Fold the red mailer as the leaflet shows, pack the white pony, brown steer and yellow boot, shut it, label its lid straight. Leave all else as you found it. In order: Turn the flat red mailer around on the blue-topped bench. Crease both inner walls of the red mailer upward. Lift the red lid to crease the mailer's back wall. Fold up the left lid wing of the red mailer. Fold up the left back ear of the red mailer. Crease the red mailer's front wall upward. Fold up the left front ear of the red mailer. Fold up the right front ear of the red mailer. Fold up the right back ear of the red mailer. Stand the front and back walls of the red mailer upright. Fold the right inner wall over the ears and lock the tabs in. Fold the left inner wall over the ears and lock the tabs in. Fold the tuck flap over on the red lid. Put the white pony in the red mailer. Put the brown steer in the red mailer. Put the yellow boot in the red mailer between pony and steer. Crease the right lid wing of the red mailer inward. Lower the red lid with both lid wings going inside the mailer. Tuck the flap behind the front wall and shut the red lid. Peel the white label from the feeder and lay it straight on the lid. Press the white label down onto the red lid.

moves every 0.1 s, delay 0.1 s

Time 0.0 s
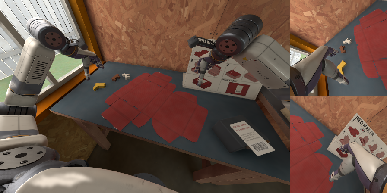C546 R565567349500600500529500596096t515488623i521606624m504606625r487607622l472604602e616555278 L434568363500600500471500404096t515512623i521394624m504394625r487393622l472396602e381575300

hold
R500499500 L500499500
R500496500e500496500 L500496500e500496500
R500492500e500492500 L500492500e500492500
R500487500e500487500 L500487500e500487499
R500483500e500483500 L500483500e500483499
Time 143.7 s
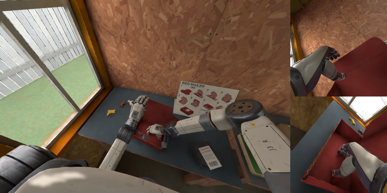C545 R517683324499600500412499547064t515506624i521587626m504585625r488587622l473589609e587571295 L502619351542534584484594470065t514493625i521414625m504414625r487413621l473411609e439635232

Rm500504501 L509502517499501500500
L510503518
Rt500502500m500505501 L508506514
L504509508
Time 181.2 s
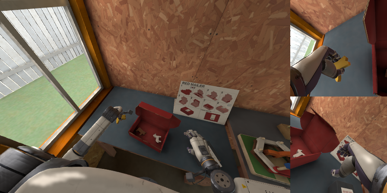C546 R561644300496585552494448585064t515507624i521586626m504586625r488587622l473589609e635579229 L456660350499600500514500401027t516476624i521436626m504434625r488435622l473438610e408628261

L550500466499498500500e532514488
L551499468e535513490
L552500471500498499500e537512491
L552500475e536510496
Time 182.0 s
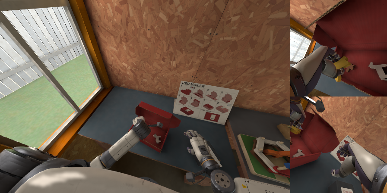C546 R561644300496585552494448585064t515507624i521586626m504586625r488587622l473589609e635579229 L497660330500600500518500402027t516476624i521436626m504434625r488435622l473438610e433636260

L535522505e527501508
L523531507e512500510
L511537507e499498513
L505538507e496498509
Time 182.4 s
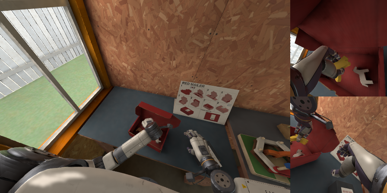C546 R561644300496585552494448585064t515507624i521586626m504586625r488587622l473589609e634579230 L510669332499600500518500402027t516476624i521436626m504434625r488435622l473438610e443636266

L501533505e498499502
L500526502e499500498
L500514499e499500498
L500505499e500500499
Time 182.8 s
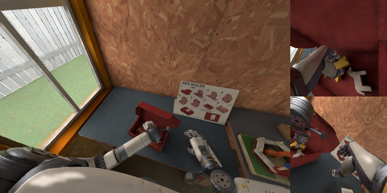C546 R561644300496585552494448585064t515507624i521586626m504586625r488587622l473589609e635579229 L511681333500600499518499402027t516476624i521436626m504434625r488435622l473438610e442636267

L500500500500499500500t499482496i499510497m501503499r500505498
hold
hold
Rt500506501i500496500m500495501r500496500l500494500 L500500500t499491498i500505499m500502500r500502499
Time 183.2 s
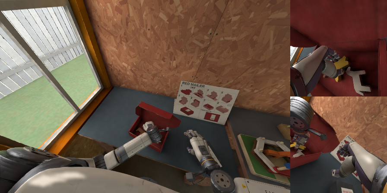C546 R561644300496585552494448585064t515507624i521586626m504586625r488587622l473589609e635579229 L511682333500600499519499402027t516476625i521436626m504434625r487435622l473438610e443636267

Lt500500499i501500500m499500500r500500501
Rt500505500i500496500m500495500r500495500 Lt500502500i500498500m499498500r500498500l500498500
Ri500499500m500499500 Lt500504500i500496500m500495500r500496500l500495500
Rt501515498i500492499m500496499 Lt500509500i500486499m500489500r500488499l500487500
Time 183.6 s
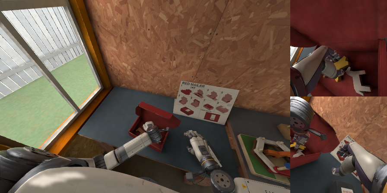C546 R561644300496585552494448585055t515512625i521583626m505581626r488583622l473583609e635579229 L511682333500600499519499402030t516478624i521435626m504434625r487434622l473438610e443636267

Rt500505500i500497500m500498500 Li500486499m500490500r501488500l501486500
Rt500497500i500499500m499500500 Lt500504500i500491500m500493500r500491500l500487500
Ri500503500 Li500498500r500496500
Lt499499500
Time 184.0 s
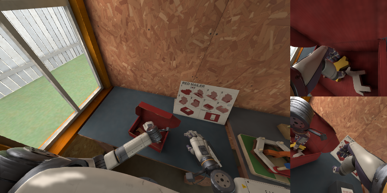C546 R561644300496585552494448585048t515516624i521579625m504579625r488581622l473583609e635579229 L511682333500600499519499402050t516486624i521420626m504422625r488421622l473421610e443636267

Ri500501500
R501499503499503503500 L500494500
R503498508497507509500 L499484499e496499506
R505497513495511514500 L497478499501504500500e488497510
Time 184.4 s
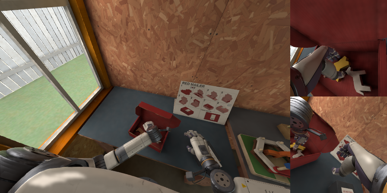C546 R561644301495586551497448586052t515513624i521581625m504580625r488581622l473583609e635579229 L511680333500600499519499402049t515485624i521421625m504422625r487420622l473419610e443636267

R506497515494513516500 L492481499501511500500e477496510
R506496515493513516500 L488489498500518500500e468494508
R505497514493513515500 L485494498499523500500
R506497514494513515500 L483496498499525500500
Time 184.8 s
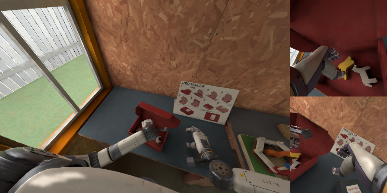C546 R563643306485588546523458588052t515513624i521580625m504580625r488581622l473583609e634578231 L507674332500600500502500400049t515485624i521421625m504422625r487420622l473419610e435635271

R506497514494513515500 L483497499500526500500
R506497514494513516500 L483499500500527500500
R506497515494513516500 L485501501500527500500
R506498514493513515500 L485502502499527500500
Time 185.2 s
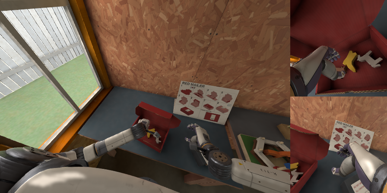C546 R565642312474587542546473585052t515513624i521580625m504580625r488581622l473583609e634578233 L501673332499600500466500406049t515485624i521421625m504422625r487420622l473419610e418629275

R506497514493513515500e500495508 L486502503499526499500
R506497514494513515500e500495508 L486502504500526499500
R506497515494513515500 L486503503500527500500
R498500515495512512500 L489507502500521500500
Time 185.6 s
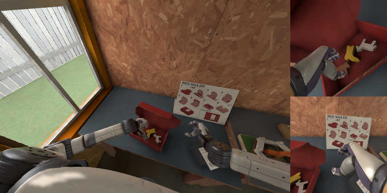C546 R567641317463584541564491576052t515513624i521580625m504580625r488581622l473583609e634576235 L496674333500600501435500424049t515485624i521421625m504422625r487420622l473419610e404620282

R482504517497511507500 L493514501500511500500
R470507519499509502500 L498520500
R467507519500509500500e474524543 L500520501
R470507518500508499500e473521539 L500516501
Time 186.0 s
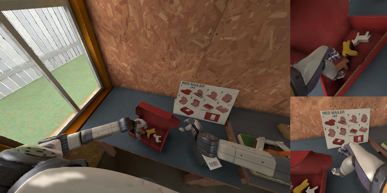C546 R561642324461582542574500567052t515513624i521580625m504580625r488581622l473583609e630581245 L493678334499600501424500435049t515485624i521421625m504422625r487420622l473419610e400615285

R471507517500508499500e472520536 L500513500
R478506512500506500500e477517525 L500509499
R488503507 L500507498499500500500
R498501503500501500500
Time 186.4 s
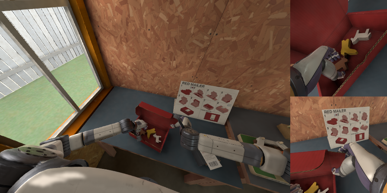C546 R550644330466582546581500559052t515513624i521580625m504580625r488581622l473583609e620589259 L493682334500600501425501434050t514486624i521422625m504422625r487420622l473419610e401616285

Lt501498500
hold
L499507498
Lt502498500i501498500
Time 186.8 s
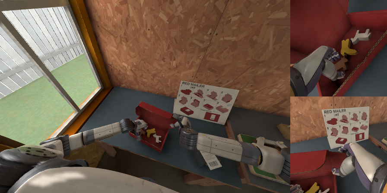C546 R550644331466582547581500558052t515513624i521580625m504580625r488581622l473583609e619590260 L493682334500600500424500434050t514486624i521422625m504422625r487420622l473419610e401616285

Rt500505500i500495500m500495500r500495500l500494500 Li501498501m500499501
Lt502497501
Rt500505500i500495500m500495500r500495500l500494500
Rt500504500i500495500m500495500r500494500l500494500
R500501501t500504500i500495500m500495500r500494500l500494500
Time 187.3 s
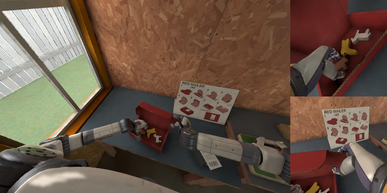C546 R550644331466582547581500559043t515518624i521576625m504575625r488576622l473577609e619590260 L493682334500600501424501435049t515485625i521421626m504421626r487420622l473419610e401616285

Rt500504500i500495500m500495500r500494500l500495500 Lt502498500
Rt500504500i500495500m500495500r500494500l500495500 Lm500499500
Rt500504500i500495500m500495500r500494500l500495500
Rt500504500i500495500m500495500r500494500l500495500
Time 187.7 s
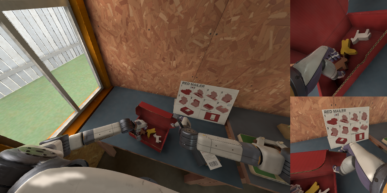C546 R550644331466582547581500559032t515522624i521569625m504569625r488569622l472570609e619590260 L493682334500600500424500435049t515485625i521421626m504421626r487420622l473419610e401616285

Rt500504500i500495500m500495500r500497499l500495500 Li500499500
Rt500505500i500495500m500495500r500500499l500495500 Lt502497500
Rt500505500i500494500m500495500l500495500 Lt502497499i500499499
Rt499505500i500494500m500495500l500495500
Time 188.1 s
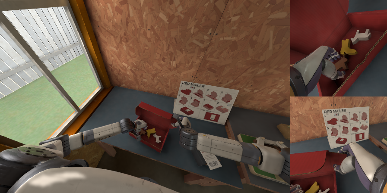C546 R550644331466582547581500559020t516527624i521563626m504563625r488565622l472564609e619590260 L493682334500600500424500435050t515485625i521421626m504421625r487420622l473419610e401616285

Rt499505500i500494500m500495500l500495500 Lt503497499
Rt500505500i500494500m500495500l500495500
Rt500505500i500494500m501500500l500495500
Rt500505500i500495500l500496500 Li500499501
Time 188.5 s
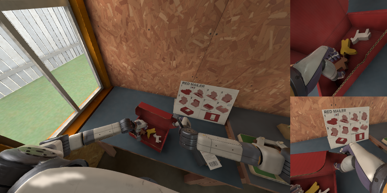C546 R550644331466582547581500559010t515532624i521557626m504558626r488566621l472558609e619590260 L493682334500600501424500435050t515486624i521421625m504421625r487420622l473419610e401616285

Rt500505500 Lt503496501m500500501
Rt500505500
Rt501505498i500495498m500498499l501497500
Rt502513495i499490496m500496498r500499500
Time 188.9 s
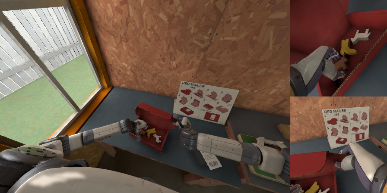C546 R550644331466582547581500559003t515537625i521553626m505558626r488566621l472553609e619590260 L493682334500600501424501435049t515485624i521421625m504421625r487420622l473419610e401616285

Rt502520491i498487494m500494497r500498500
R499500500500501500500t502521491l500499500 Li501500500
R498500498500503500500m500495498r500498500l500499500 Lm500501500
R496500496500507500500t504519492i500487494 Lt501498500
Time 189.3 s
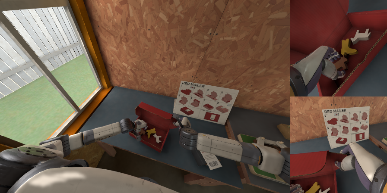C546 R549644331466582547581500558000t514539624i519551625m504557625r488564621l473551609e619590260 L494682334500600500424501435049t516484624i521421626m504421625r487420622l473419610e401616285

R494500496500513500500t504518493r500498500 Li499500500
R492500496501518500500i501486495m500494498 Li499500500
R492500497503521500500 Lt501498500
R491500497504522501500t505518493r500497499e469530506
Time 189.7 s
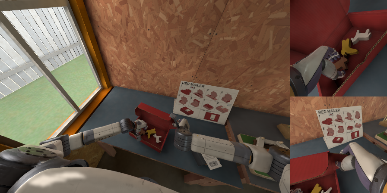C546 R548644329474581552589500545000t513540623i519551626m504557625r488564622l473550609e613595263 L493682334500600500424500435049t515485624i521421625m504421625r487420622l473419610e401616285

R492500498505523501500e465537499
R492500498505521501500e465538494
R494500499504517501500e469531494 Lt501499500
R493499501503514501500e472526492
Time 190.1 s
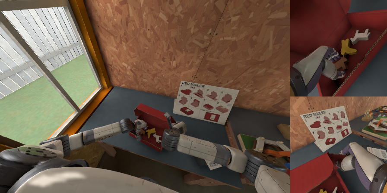C546 R546644328490578562598499518000t513539624i521550626m504556625r487563621l473550609e601608263 L493682334500600500424500435049t515485624i521421625m504421625r487420622l473419610e401616285

R492498502503512501500e462540474
R492499502504514500500t506519492i499488495e443553457 Li501501500
R493501499504519500500e426553453 L499508497t500499500m500499500
R494501499503517499500e437534468
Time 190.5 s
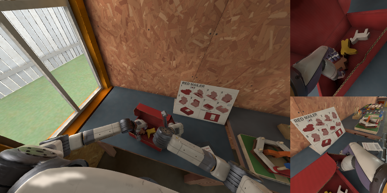C546 R544644328500576565600500500000t513539624i520550626m504556625r487562621l473550609e586623254 L493682334500600501425501434049t515485624i520421625m504422625r487420622l473419610e401616285

R496500500502510499500e465515485
hold
hold
Li501500501
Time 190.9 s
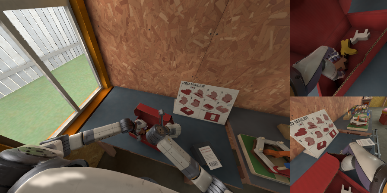C546 R543644327511574566599499484000t514540624i520551626m504556625r487562621l473550609e570632246 L494682334500600500425500434049t515485624i521422625m504422625r487420622l473419610e401616285

Li501499501
Lm500499501
R496499503e494501499 L499508498t501497500
R494500505e489502499 L499509498i501498500
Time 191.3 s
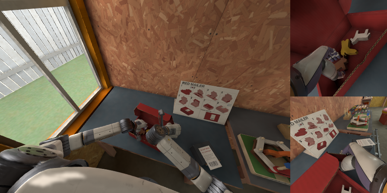C546 R543644327511574566599499484000t514540623i520551626m504556625r487562621l473550609e570632246 L493682334501600501425501434049t515486624i521423626m504421625r487420622l473419610e401616285

R492500506t506518493i500486494e485503498 L499510498
R492500505e487503498 L499511497i501497500
R493500504 Lm500499500
Lt502497501
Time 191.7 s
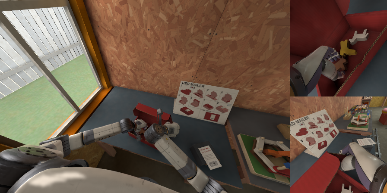C545 R542644329511574566599499484000t515540623i523551626m504556625r487562621l473550609e565633245 L493682335500600501425501434049t514485624i521422625m504422625r487420622l473419610e401616285

hold
Lt503497501
Lm500499500
hold
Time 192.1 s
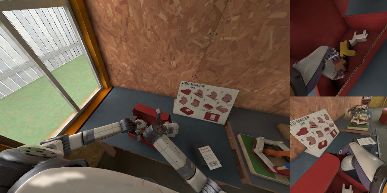C545 R541644329511574566599499484000t515540624i524550626m504556625r487562621l473550609e564633245 L493682334500600500424500435050t514487625i522421625m504422625r487420622l473419610e401616286

R501499502499496501500t503509497i497493498m500497499 Lt504497500i500496501m500497500r500499500l500498499
R504499505498489501500t500499500i500499500m500499500r500499500 Lm500497500
R508499506497482500500t500498500i501502500m500502500r500502500l500502500
R510499506496479500500t500496500i502507501m500504500r500505500l500505500 Li499496500m501500500l500499500
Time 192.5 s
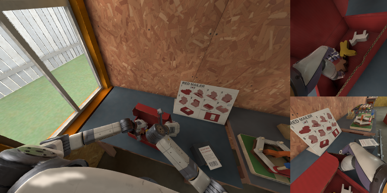C546 R541644330507575566599500490000t515539624i524552626m504556625r487561621l473550609e567633245 L494682334500600500424500435051t514486625i522421626m504419625r487420622l473418609e401616286

R511499504495478499500t500490500i501513499m500510500r500509500l500515500e537492492 Lt504498500i499496500m500501500
R512499501493477499500t500478500i500527499m500521499r500524500l500527500e540490493
R512498496491477498500t500479500m500522500r500524500l500525500e540488492 L499503499t505498500
R511497493492479497500i497515499m500513500r500515500e537488491 L500489500t505499500i500495500
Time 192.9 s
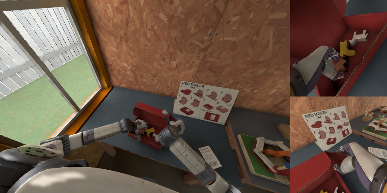C545 R545644330486580558597499524034t515523624i525572626m504573625r487580622l472571610e582630241 L494682334500600500424500435051t514486624i521420626m504419625r487420622l473417609e401616286

R510496492494480497500t500494500i496504500r500501500l500507500 L501472500
R509497490495480496500i497501500r500493500l500503500 L500456499t498502500i500501500e490486510
R509496488495480496500m500499500r500493500 L494452494t497502500i500503500
R508496488494480496500 L488454489500499500500i500503500
